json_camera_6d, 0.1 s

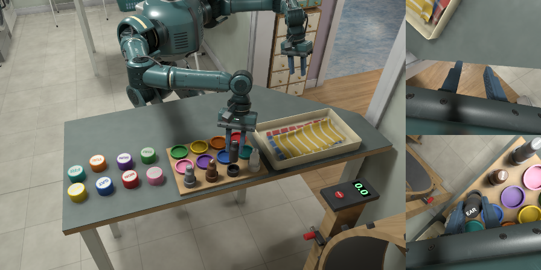R 97 41 995, -6 90 42, -97 -15 20, 29. L 373 -250 1276, 20 83 52, -69 -26 68, 39. Base. Camera 822, -2 -74 -67
{"right": {"position": [0.097, 0.041, 0.995], "rotation": [-0.241, 0.398, -0.885, -0.969, -0.152, 0.195], "gripper": 0.029}, "left": {"position": [0.373, -0.250, 1.276], "rotation": [-0.696, 0.494, -0.522, -0.690, -0.258, 0.676], "gripper": 0.039}, "base": [0.000, 0.000, 0.000]}

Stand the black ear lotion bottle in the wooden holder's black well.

{"right": {"position": [0.097, 0.048, 1.003], "rotation": [-0.240, 0.398, -0.886, -0.969, -0.148, 0.196], "gripper": 0.024}, "left": {"position": [0.373, -0.250, 1.275], "rotation": [-0.696, 0.494, -0.522, -0.690, -0.258, 0.676], "gripper": 0.039}, "base": [0.000, 0.000, 0.000]}
